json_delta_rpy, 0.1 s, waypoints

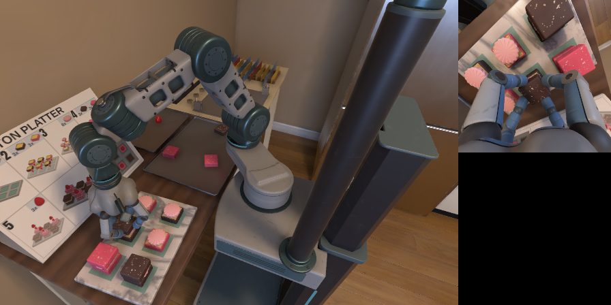R 381 245 71, 0 0 -100, 97 23 0, 45, tips 0 -32 157, 32 0 157, 0 33 157, -32 0 157. Base. Camera 19 500 645, 24 -72 -66, -93 -36 5

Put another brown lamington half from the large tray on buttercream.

{"arm": {"position": {"x": -0.5, "y": -0.4, "z": -2.1}, "rotation": {"roll": 0.1, "pitch": -0.1, "yaw": 0.0}, "grip": 0.30, "thumb": {"thumb_x": 0.0, "thumb_y": -2.1, "thumb_z": 0.0}, "index": {"index_x": 2.1, "index_y": 0.0, "index_z": 0.1}, "middle": {"middle_x": 0.0, "middle_y": 2.0, "middle_z": 0.0}, "ring": {"ring_x": -2.0, "ring_y": 0.0, "ring_z": 0.0}}}
